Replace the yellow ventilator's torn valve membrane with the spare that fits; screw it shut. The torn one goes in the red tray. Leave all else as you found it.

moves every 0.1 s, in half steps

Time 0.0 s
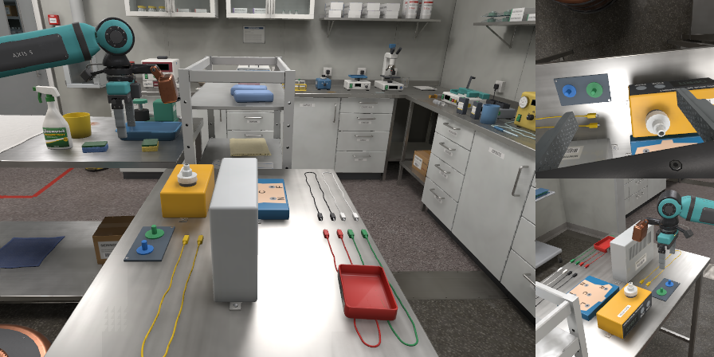C522 R407563484500600500484500599110

R498498498500500500474
R504500503503510496500
R511502506505524493500
R524504514510548487500
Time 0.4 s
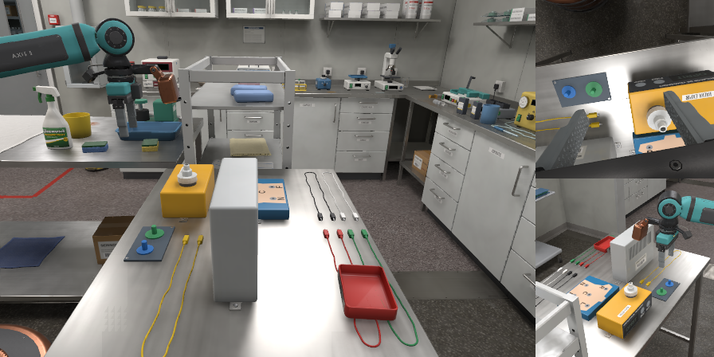C522 R408564485503600502493498600084

R538506522514570481500
R549510529518588480500
R553514531524596482500
R555516532527602485500
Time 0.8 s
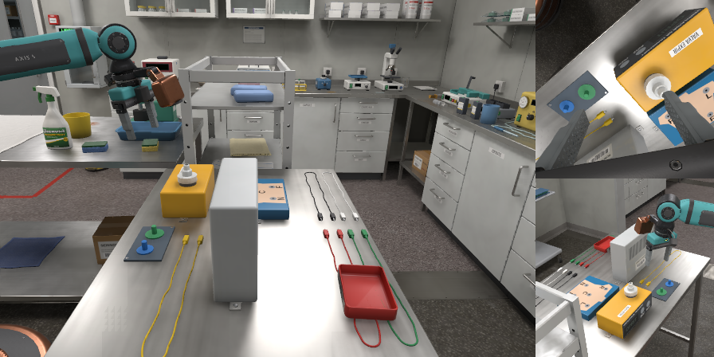C522 R418566490517598508545485588084

R556518531531606492500
R558520533529612498500
R559524533528614507500
R554526531522612517500
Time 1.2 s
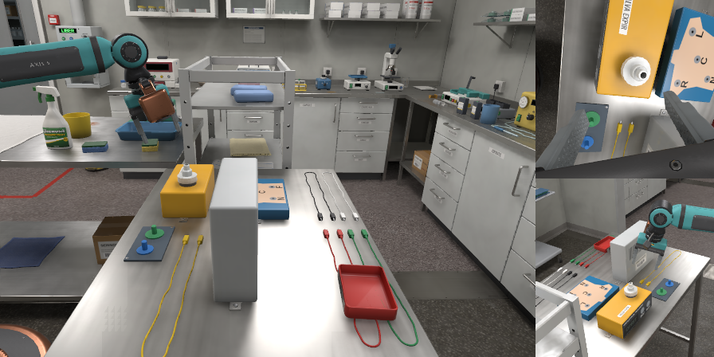C522 R428570496523597511590474534084

R548530528514606525500
R539532523508600531500
R534536521503596532500
R529544518500596530500
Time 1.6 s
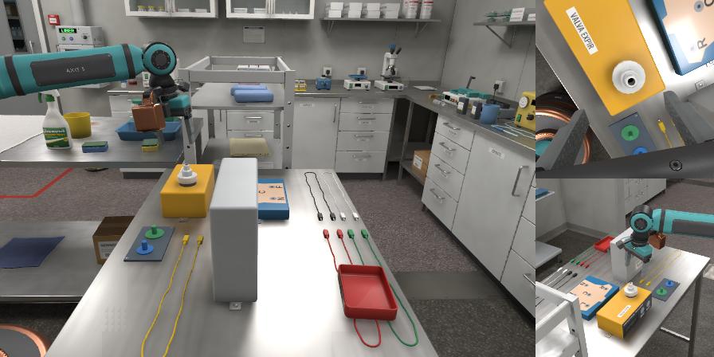C522 R436577501510599505596491472084

R526554517497600525500
R518556512496590519500
R510552506497572511500
R503534500499546506500
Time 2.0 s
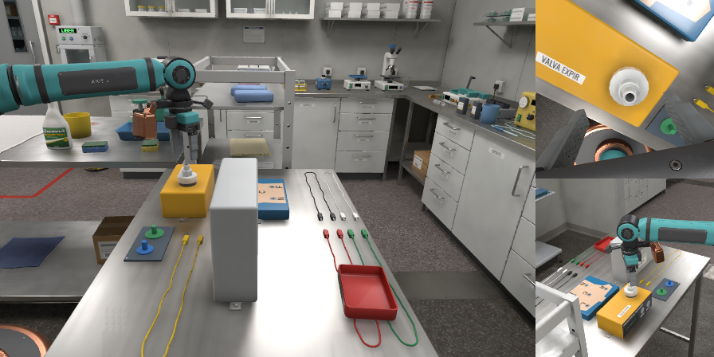C522 R439587503501600500568500427084

R499516499500524503500
R499504499
hold
hold
hold
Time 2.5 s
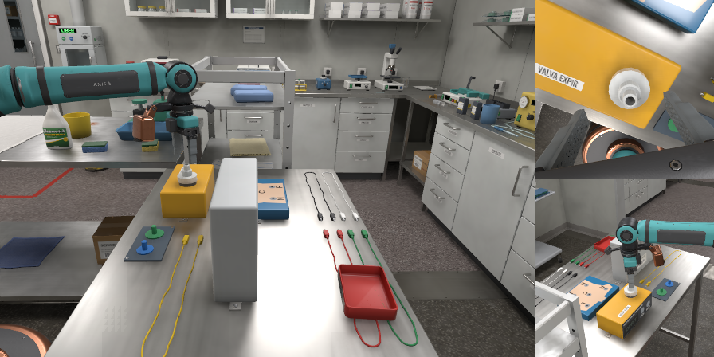C522 R440588503500600500564500423084

hold
R497496497
R497494495
hold
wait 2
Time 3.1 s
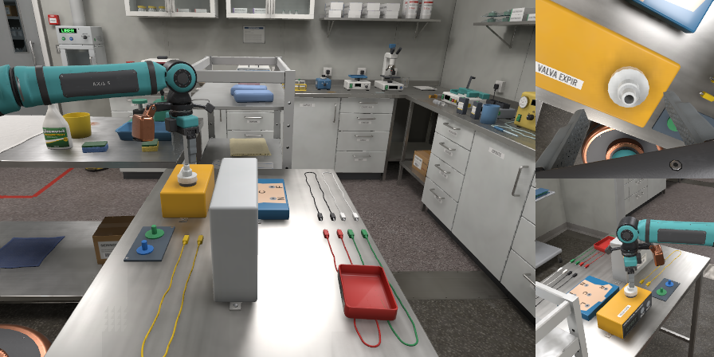C522 R439588503500600500564500423084

R501516496500500500494
R505536494
R505558494
R504564495
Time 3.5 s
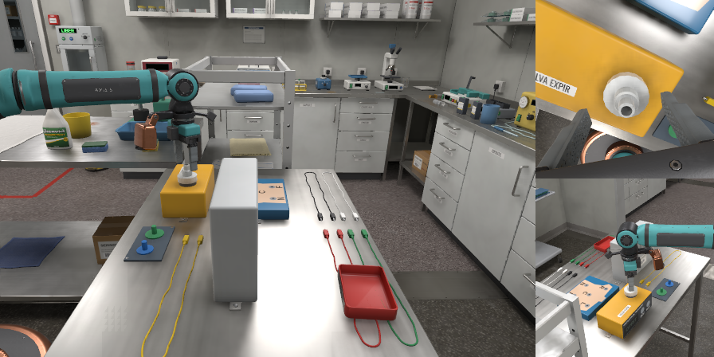C522 R440595502500600500564500423078

R501560496
R498548496498502499500
R500528497
R497514497
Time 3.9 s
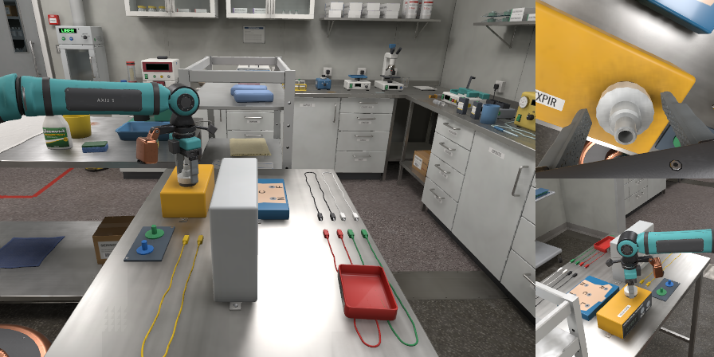C522 R440604502500600499563499422078

R498502499
hold
hold
R498498499500500500469
hold
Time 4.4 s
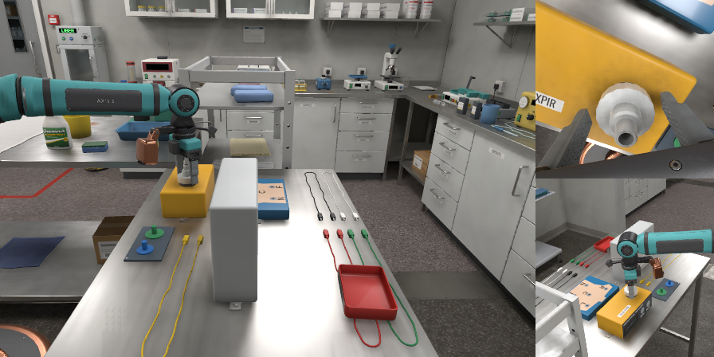C522 R440604502500600499563499422068

hold
hold
hold
hold
R497496497502476501500
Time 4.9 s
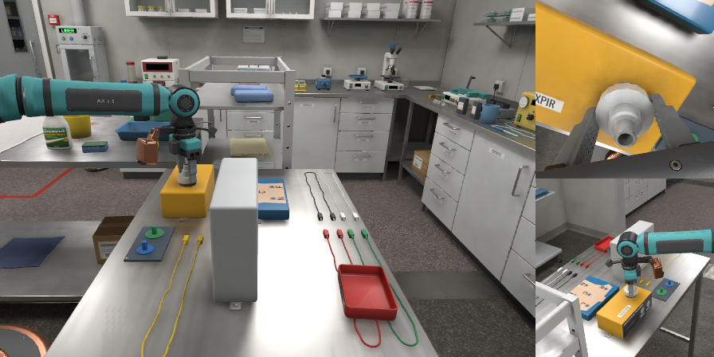C522 R441604502500600499563499423057

R497496497502448501500
R497496497500412500500
R499496499501388501500
R497496500501372502500
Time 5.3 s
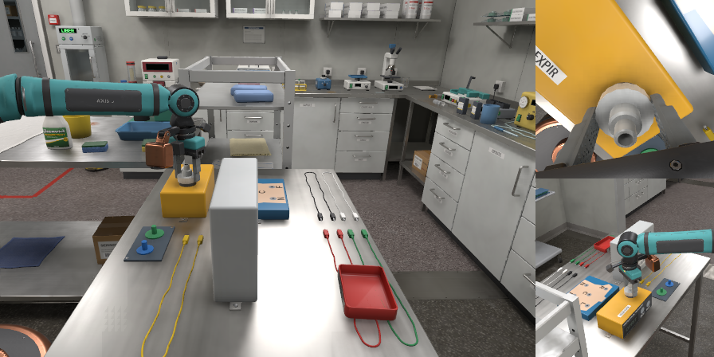C522 R440604502501600500595499467057

R497496499501368502500
R498496498500368502500
R498496498500368502500
R498496498500368502500
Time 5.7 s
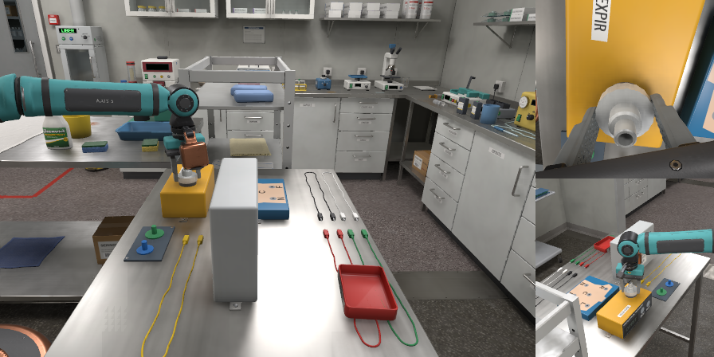C522 R440604502501600500588499548057

R499496497499368502500
R500496497497368500500
R499496499497368500500
R499496498498368501500
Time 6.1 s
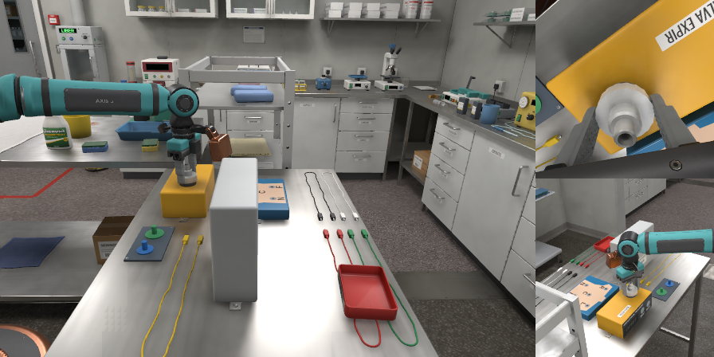C522 R440604502500600500523499597057

R499496498498370501500
R500496498498368500500
R500496500498368498500
R500496500498368499500
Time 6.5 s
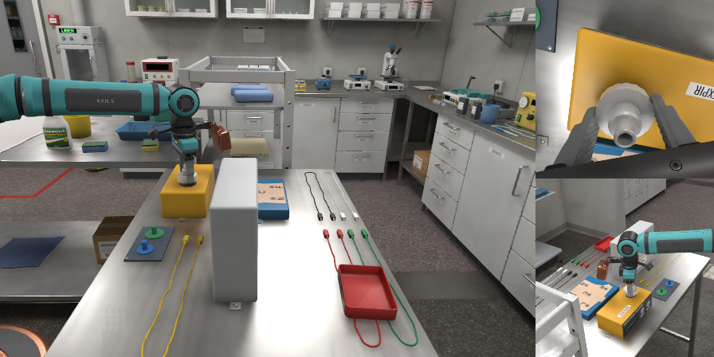C522 R440604502500600500444500583057

R500496500498368499500
R500496500498368499500
R500496500502368499500
R500496500502368499500
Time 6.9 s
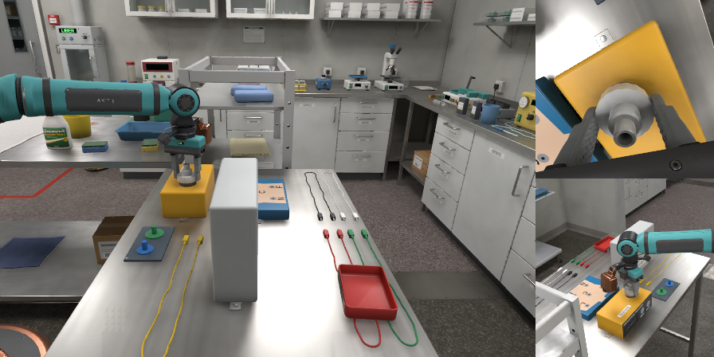C522 R440604501500600499401500514057

R498496500500368500500
R498496500500368500500
R498496502500368500500
R497496501500368500500
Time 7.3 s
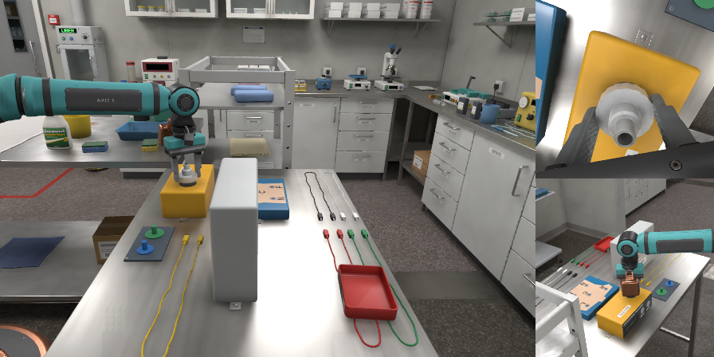C522 R441604501500600499423500436057

R497496501500368500500
R497496500501370501500
R497496499501372502500
R497496499500392500500
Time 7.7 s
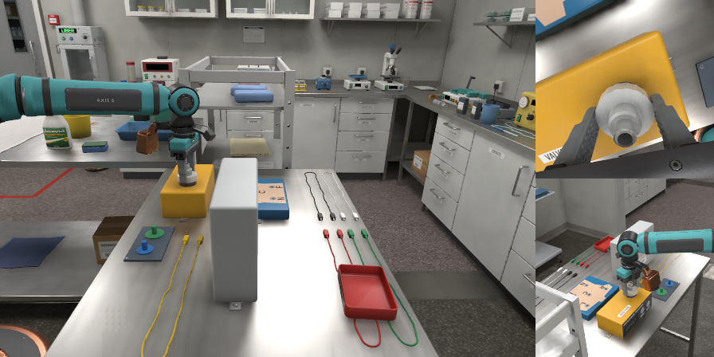C522 R441604502500600500494500400057

R498496500500416500510
R496496500500452500500
hold
R498498498
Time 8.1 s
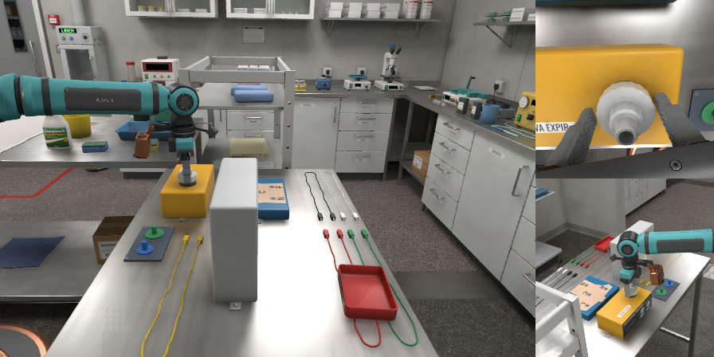C522 R440603502501600500523500403067

R499498498500504500500
R499498498500524500500
R498496498500550500500
R498496498500584500500
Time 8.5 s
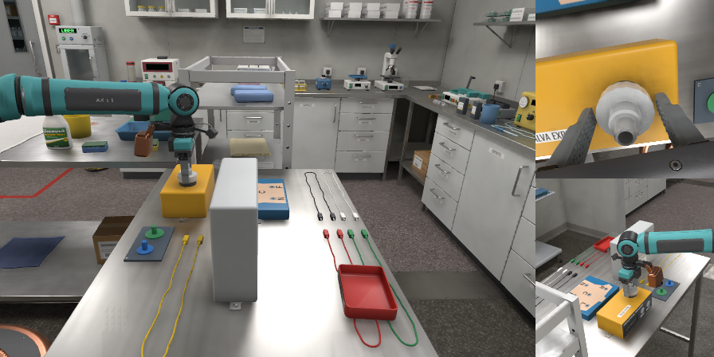C522 R440603502500600499504499400067

R498498498500610500500
R498498498502626500500
R500498498502630500500
R499496498502632499500
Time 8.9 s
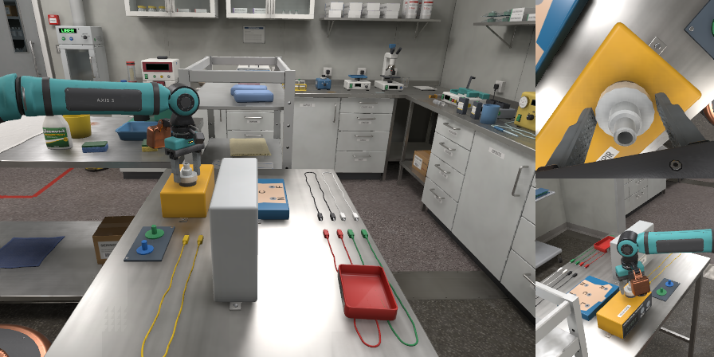C522 R440603502500600500432500426067

R499496498502632499500
R499496499501632499500
R497498498501632498500
R499498497500632500500
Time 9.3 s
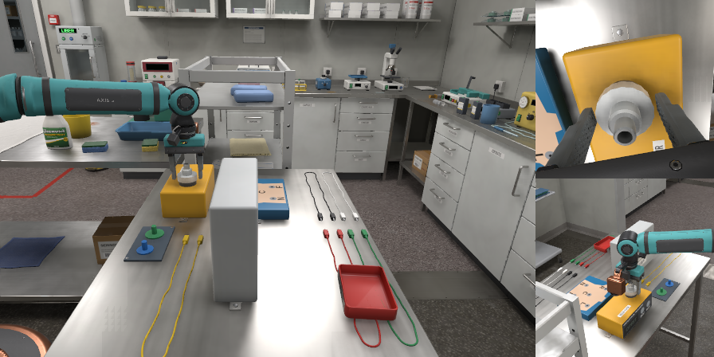C522 R440603502500600500400500501067

R498498498500632500500
R498496498500632498500
R497496499499632498500
R497496499501632497500
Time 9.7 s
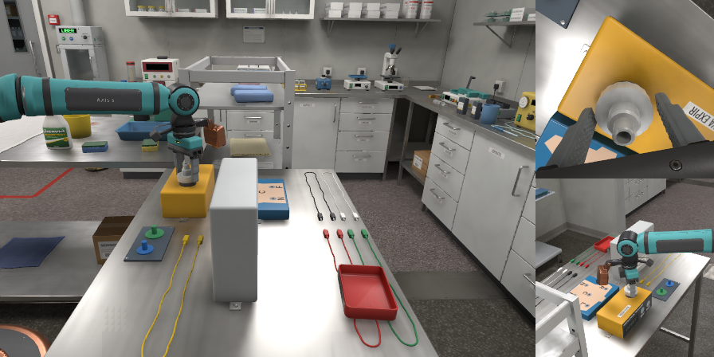C522 R440603502500600499433500575067

R499498499501632499500
R500498497501632498500
R499498497500632500500
R498498498500632500500
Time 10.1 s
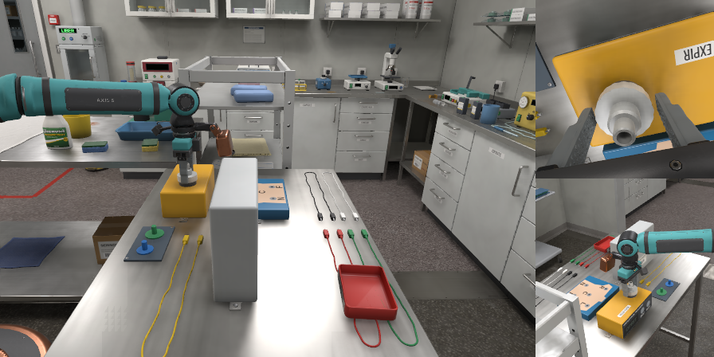C522 R441603502500600500511500599067

R498498498500632500500
R498496498500632498500
R497496499499628498500
R497496500500608500500
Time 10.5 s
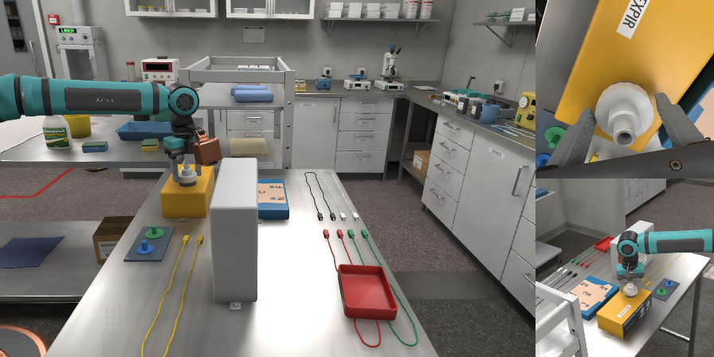C522 R440603502501600500580500560067

R499498499500582500500
R499498497500548500500
hold
hold
